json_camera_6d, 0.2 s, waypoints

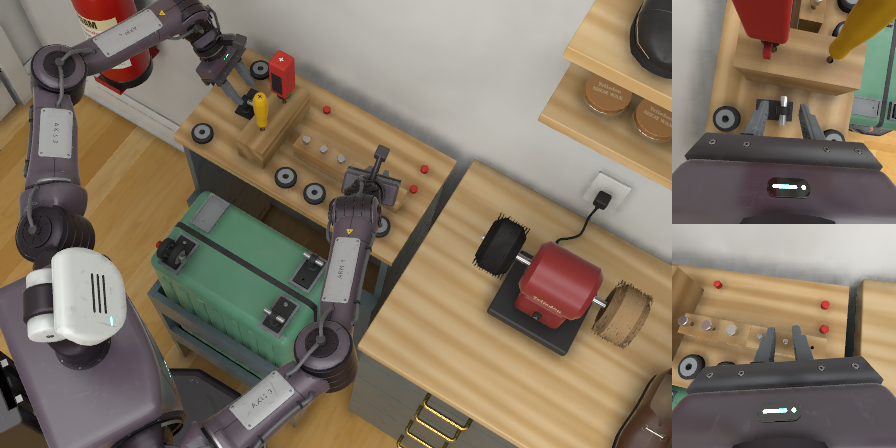R 88 -107 1698, 18 -32 93, 96 27 -9, 24. L -207 -298 1781, 42 57 71, -45 81 -38, 44. Base. Camera 2448, 3 -41 -91
{"right": {"position": [0.088, -0.107, 1.698], "rotation": [0.222, -0.907, -0.358, 0.958, 0.271, -0.092], "gripper": 0.024}, "left": {"position": [-0.207, -0.298, 1.781], "rotation": [0.786, 0.165, -0.597, -0.454, 0.808, -0.375], "gripper": 0.044}, "base": [0.000, 0.000, 0.000]}

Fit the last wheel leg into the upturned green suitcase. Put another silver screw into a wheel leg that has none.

{"right": {"position": [0.089, -0.105, 1.700], "rotation": [0.225, -0.905, -0.361, 0.957, 0.276, -0.096], "gripper": 0.024}, "left": {"position": [-0.206, -0.298, 1.782], "rotation": [0.787, 0.164, -0.595, -0.453, 0.809, -0.376], "gripper": 0.044}, "base": [0.000, 0.000, -0.001]}
